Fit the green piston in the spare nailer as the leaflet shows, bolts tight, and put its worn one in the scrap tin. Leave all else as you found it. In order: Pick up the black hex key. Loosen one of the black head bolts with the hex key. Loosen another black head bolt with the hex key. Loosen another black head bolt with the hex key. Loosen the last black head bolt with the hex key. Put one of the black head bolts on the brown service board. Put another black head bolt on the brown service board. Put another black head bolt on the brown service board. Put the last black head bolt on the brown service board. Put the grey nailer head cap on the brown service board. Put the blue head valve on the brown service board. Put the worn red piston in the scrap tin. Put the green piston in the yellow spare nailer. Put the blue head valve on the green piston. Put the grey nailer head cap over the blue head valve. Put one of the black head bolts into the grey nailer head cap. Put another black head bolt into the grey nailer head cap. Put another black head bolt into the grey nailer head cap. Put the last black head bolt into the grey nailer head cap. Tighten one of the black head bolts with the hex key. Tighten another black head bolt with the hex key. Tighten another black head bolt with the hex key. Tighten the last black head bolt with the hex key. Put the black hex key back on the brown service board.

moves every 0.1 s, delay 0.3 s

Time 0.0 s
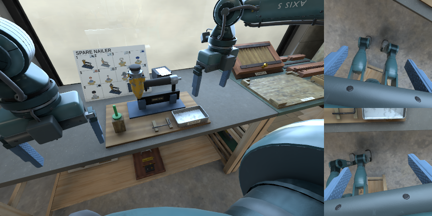C540 R539565349500600501588500547110e598501303 L449570294500600499588501547110e387525254 E472540

hold
R500497500 L500497500
R500491500e500491500 L500491500e500491500
R500482500e500482500 L500482500e500482500
R500476500e500477500 L500476500e500477500
R500474500e500477499 L500474500e500476500
R500476500e500478499 L500476500e500477500
R500479500e500479500 L500479500e500480500
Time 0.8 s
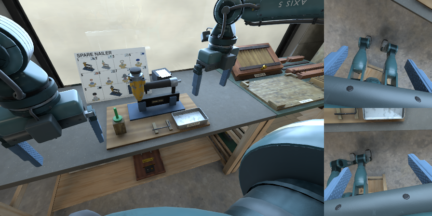C540 R539564349500600501588500547110e598502303 L449569294500600499588501547110e387526254 E472540

R500484500e500480501 L500484500e500481500
R500491500e500486501 L500491500e499487500
hold
hold
L500500500
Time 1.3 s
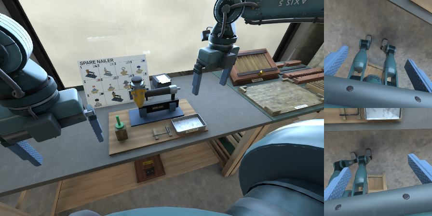C540 R539564349500600501588499547110e598502303 L449569294500600499588501547110e387526254 E472540

hold
hold
B504498498
B514493493
B526487486
B537482480
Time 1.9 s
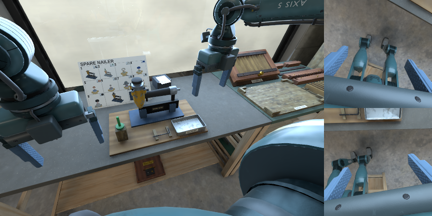C540 R539564349500600501588500547110e598501304 L449570294500600499588501547110e387525255 E472540

B546477475
B552474471
B555472470
B555472470
B552473471
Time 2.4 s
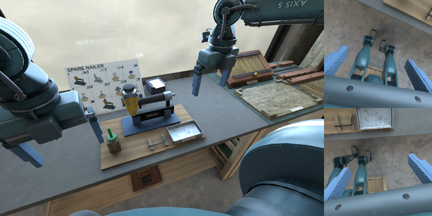C540 R539564349500600501588499547110e599501306 L449570294500600499588500547110e387525259 E472540

B547476474
B539481478
B529486484
B517492491
hold
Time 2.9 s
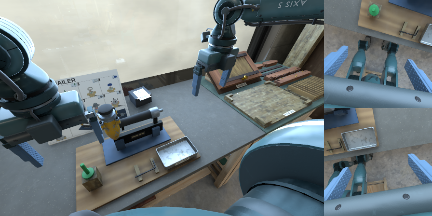C541 R539564349500600501588500547110e598501304 L449570293500600499588501547110e387525257 E472540

hold
hold
hold
hold
hold
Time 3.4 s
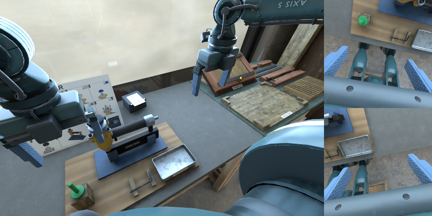C540 R539564349500600501588500547110e598501304 L449570294500600499588501547110e387525254 E472540

hold
E504500
E524502
E553504
E580506
E590507
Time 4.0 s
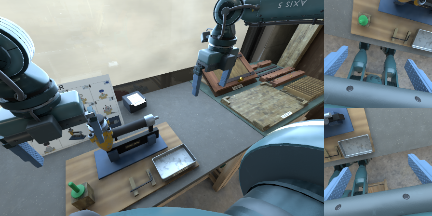C540 R540564349500600501589500546110e599501302 L450570294500600499589501546110e387525255 E472540

E577506
hold
hold
hold
hold
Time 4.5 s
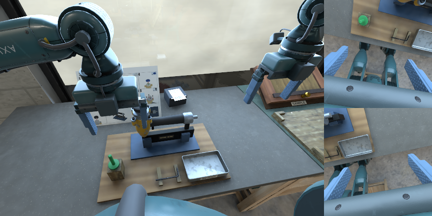C542 R579564327500600501599500512110e618501263 L476569307500600499599501513110e403524293 E493542

hold
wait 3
R501500499
R503500498500501500500
R505500497500503501500
R507500496500504501500
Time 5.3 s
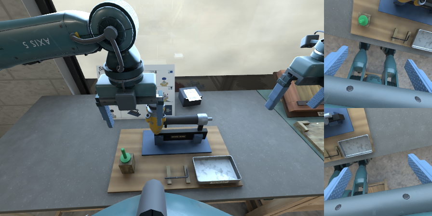C542 R587564321500600501600500504110e620501254 L482569309499600499600501505110e408524300 E497542

R508500495501505501500e505505490
R509501493501505502500e506506488
R510501491500506503500e507509486
R510503490500507503500e508512486
R509504490500507503500
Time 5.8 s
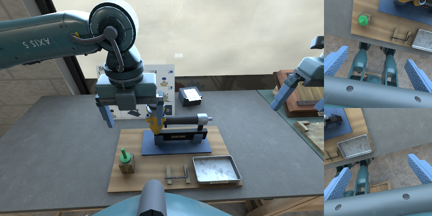C542 R590564318498600502600502497110e623504249 L482569309500600499600501505110e408524300 E497542

R508505490500507504500
R506507490500507505500
R504508490499506506500e509522489
R500510491499505506500e509524491
R496511492499505506500e508526494
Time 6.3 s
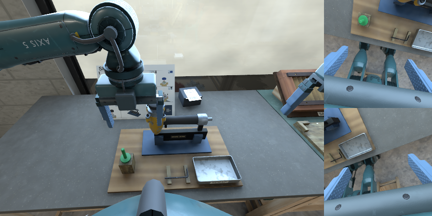C542 R595566313492600503599509485110e627510243 L482569309500600499600500505110e408524300 E497542

R493511493498504506500e507527497
R490511495498502506500e506527501
R486510497498500506500e505528506
R482509498499499505500e504528509
R479508499499498504500e502525514
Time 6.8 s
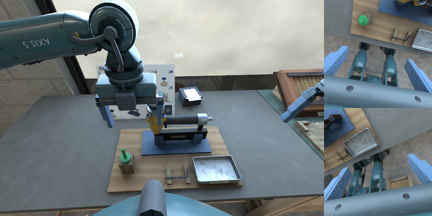C542 R592572309479598501595521476110e632526239 L482569309499600499600501505110e408524300 E497542

R477506501499497503500e501521518
R476505502498496502500
R476503502499495501500e499518522
R476501502500494500500e497511522 Le500499499
R477500502500494498500e496507525
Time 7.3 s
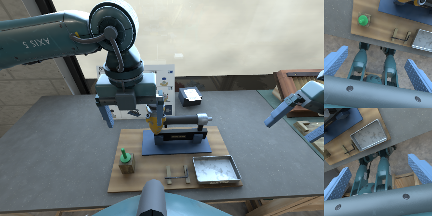C542 R581576309472596498594527479110e633539246 L482569309499600499600501505110e408524300 E497542

R477497502500493497500e495503528
R479496502501493496500e493500526
R482496502501494495500e494497524
R484495501501494494500e493493522 Le500500500
R487495501502495494500e493492521
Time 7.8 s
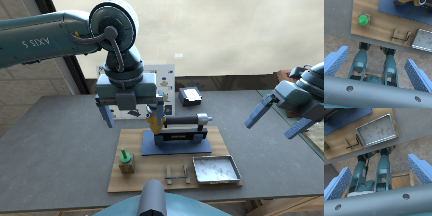C542 R569576310477597495597523491110e630543259 L482569309499600499600501505110e408524300 E497542

R489495501502496493500e493491517 Le501500500
R491495501502496493500e493489516
R493495501502496494500e494490513
R495496501502497494500e495489510
R496496501502498495500e495491509
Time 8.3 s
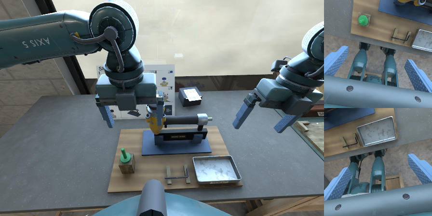C542 R562573310488599496599512499110e627540268 L482569309499600499600501505110e408524300 E497542

R497496500502498496500e495492507
R498497500502499497500e496494505
R499498500501499497500
hold
hold
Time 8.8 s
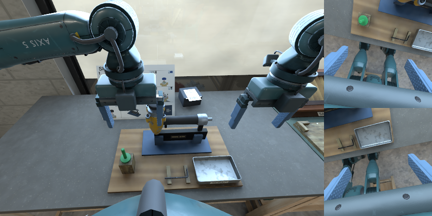C542 R560571311498600499600502504110e624534274 L482569309499600499600501505110e408524300 E497542

hold
R492505505495502513480 L510517499500488500489
R485511510490504525460 L520535498500475500477
R484513512489506530500 L524542498500470500500
R483511512489506530460 L524541498500470500477
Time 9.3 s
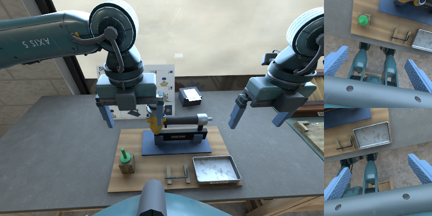C542 R559571311498600499600502505110e623534275 L482570309500600500600500507110e408524300 E497542

R482509512489505530461 L523540498500470499500
R484509512489505529460e503510494 L523540498500470499484
R487508511490505527460 L523541498500470500500
R489506510491504522468 L523541498501470500486
R492504507494503515500 L523540498501470499500
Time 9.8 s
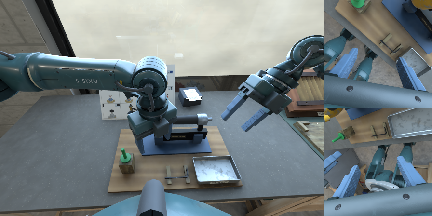C542 R549578318441578481581558488062e627542269 L496594307500600499578501563067e421534307 E497542

R495502504497502510500 L523540498500470499486
R498501502498501505500 L523540497500470500500
R499500500499500502500 L523540497500471500486
R499500500 L520536498500474499500
L516529499501478499500
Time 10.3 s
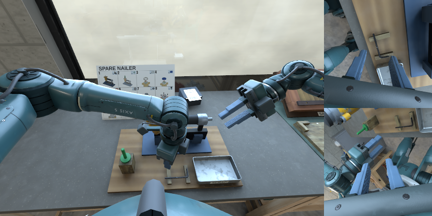C542 R545580321422558477562575477030e627546269 L508617306499600499532501595042e435546309 E497542

L512521499501484500500
L508513499500490500500
L504506500500495500500
L501502500
hold
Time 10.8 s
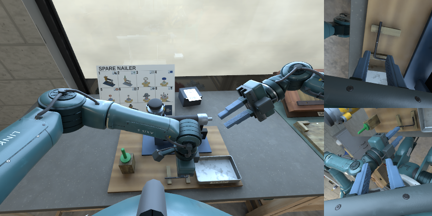C542 R545580321421557477562576478030e626546269 L516631305500600500497500600030e444556308 E497542

hold
L500500500
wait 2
L492505498
L485511496500500499500
L488517497
L496522499
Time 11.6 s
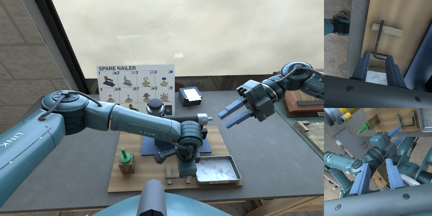C542 R545580321421557477562576478030e626546269 L515632304500600500496500600030e443557308 E497542

L500523500
L500521500
L500517500
L500512500
L500506500
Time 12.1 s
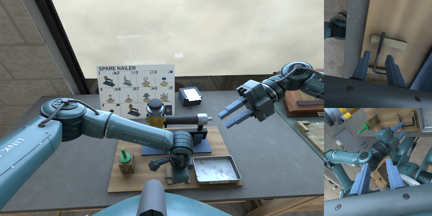C542 R545580321421557477562575478030e626546269 L512643304500600500496500600030e441563307 E497542

hold
hold
L500500500500500500495
hold
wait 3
L500500500500500500495
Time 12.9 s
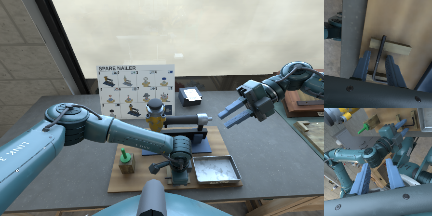C542 R545580321421557477562575478030e626546269 L513646304500600500496500600030e442564306 E497542

hold
L500500500500500500495
hold
L500500500500500500495
hold
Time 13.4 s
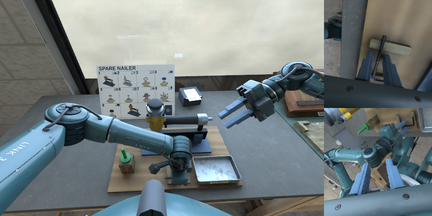C542 R545580321421557477562575478030e626546269 L513646304500600500496500600015e442564306 E497542

L500500500500500500497
hold
L500500500500500500497
hold
hold
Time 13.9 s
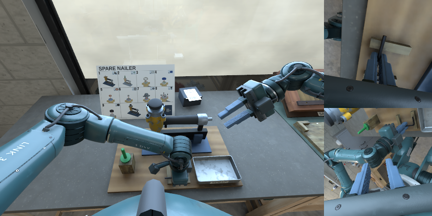C542 R545580321421557477562575478030e626546269 L513646304500600500496500600005e442564306 E497542

L500500500500500500504
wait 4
L499484500
R498501499 L498468500499500497500
R487506493 L496458499494498487500
R475513487 L494454499490496477500
R469516484 L492450500488495472500
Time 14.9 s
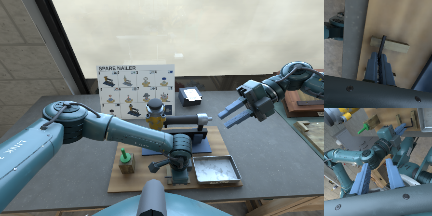C542 R545580321421557477562576478030e626546269 L512639304502600499496501600005e439561307 E497542

R469516484 L491450500487495472500
R471515485 L493455499489496474500
R471515485e495502510 L494462499491497478500
R474514486e494504510 L495473500493498484500
R478511489e494506509 L497483500495498490500
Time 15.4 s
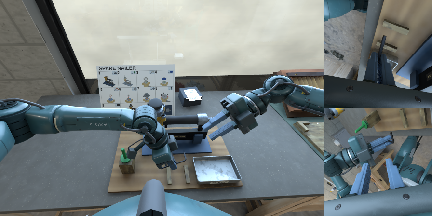C542 R530588314421557477562576478030e625549272 L508614303547586482493524597005e409560300 E497542

R485508492e495505507 L499492500497499495500
R491505495e497501505 L500498500
R495503497
hold
hold
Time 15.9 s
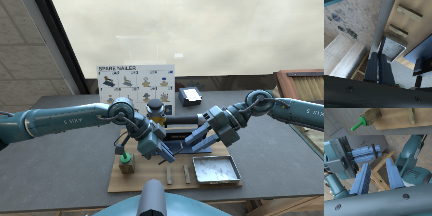C542 R519593308421557477562576478030e622551277 L507605303562575477495532594005e401561295 E497542

L500500500
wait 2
R493505501499500500500
R487509502498500500493
R484511500
R486510498500501500493
R487509496
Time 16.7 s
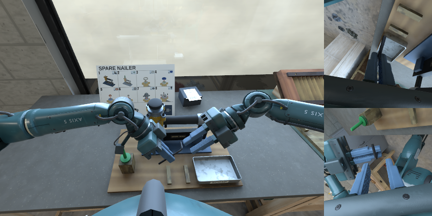C542 R518594308421557477562576477030e621551278 L507605303561576477495532594005e401561295 E497542

R488508496
R492506498
hold
hold
R501499500500500500482
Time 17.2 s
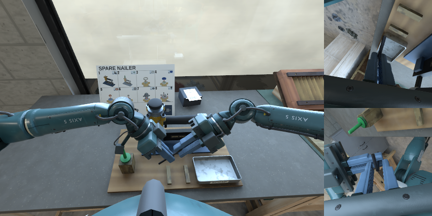C542 R510600307421557476561575476018e617555283 L507605303562576477495532594005e401561295 E497542

hold
R500500500
hold
hold
hold
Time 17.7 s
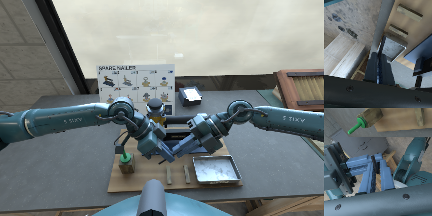C542 R509600307421557476561575476005e617555283 L507605303562575477495532594005e401561295 E497542

hold
hold
L500500500500500499519
hold
L500499500500500500500
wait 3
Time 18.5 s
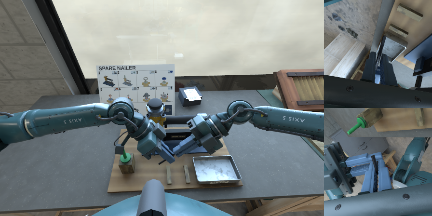C542 R509600307421557476562575476004e617555283 L507605303562575477495532594014e401562295 E497542

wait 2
R512489504 L486484505
R523478509500501497500 L472469509501501500500
R521474510501505485500 L466469508504508501500
R512476510502511471500 L469479504507515503500
R506477511502515462500 L470486503509520504500e494485498
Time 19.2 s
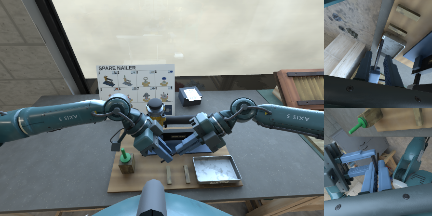C542 R514595309422558477562574476004e619552280 L501599305562575478496532595024e396558293 E497542

R503476512503518459500 L471491501511523505500e495484499
R502474513503520457500e450444543 L471493501512525505500
R502472514503522457500e436440539 L469493501512527505500
R499474513500531468500 L468493502513527506500
R495481511499543485500 L468493502513527506500
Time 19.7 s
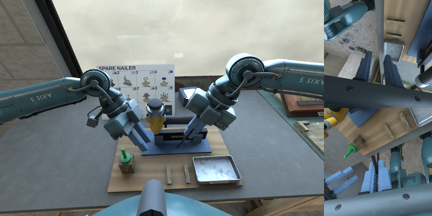C542 R518582315472596496587524456004e606529296 L485591307546584471530516594024e391550291 E497542

R495486510499550496500 L469492502513528506500
R494487510500552500500 L469492502513528506500
R492488511500553501500e490484498 L468492503513528505500
R491489512500553500500 L468492503513527505500
R492489513500552500500 L468492504513527506500
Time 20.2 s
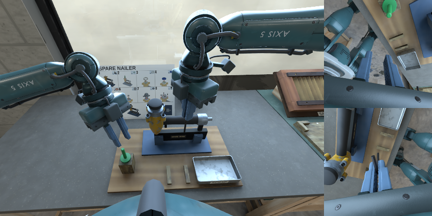C542 R516572321501600500542500409004e589514302 L469587308525593474569502573024e389546289 E497542

R492490513500552500500 L469492504513528506500
R491492513500552500500 L472492504512526505500
R490495512500552500500e484486498 L475493504510522505500
R490497512500552499500 L481495503507517504500
R491498512500552499500 L488496502505511502500
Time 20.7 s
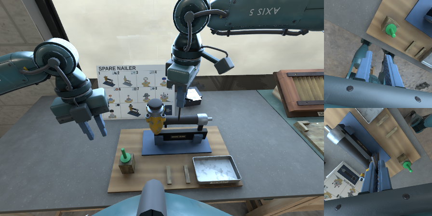C542 R512566328500600500440500420004e582506302 L450582310505600492597497524024e381541282 E497542

R491500511500552500500 L493498501503506501500
R490501511500553500500
R489502511500553499500 L499500500
R489504511500552499500e479489499 L500500500500500500500
R489504511500548500500
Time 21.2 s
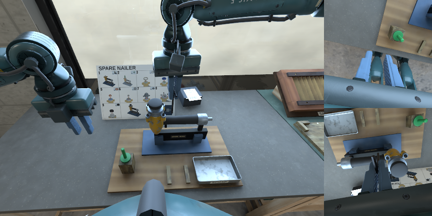C542 R507565334500600500400500496004e575501301 L444580311500600500600500505024e378540278 E497542

R491503509501543500500 L500500500
R494502507500533500500
R496501505500521500500
R498501502500511500500
R499500501500506500500
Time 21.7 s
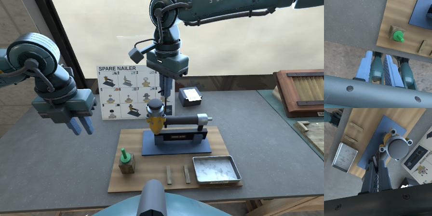C542 R501567340500600500437500577004e564497301 L444581311500600500600500505024e378540278 E497542

hold
hold
hold
R500506502
R499513503
R499516503500501500500
